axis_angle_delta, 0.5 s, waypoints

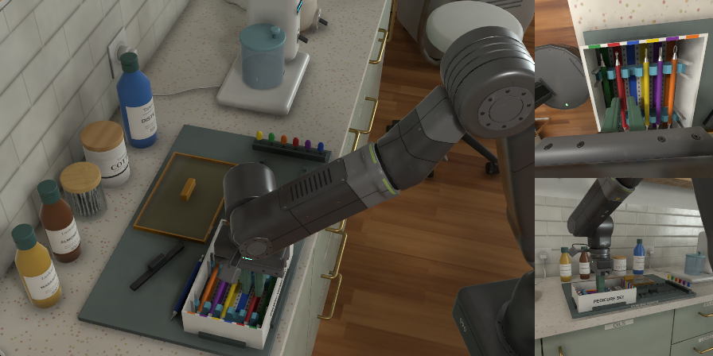R 550 -124 59, -1 -2 -100, 89 -45 0, 11. Base. Camera 664 570 1007, -14 -70 -70, -98 19 0

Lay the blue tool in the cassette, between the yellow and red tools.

position: 7.4 -2.4 3.4; rotation: 0.51 -0.11 -0.85 1.6; gripper: 1.4
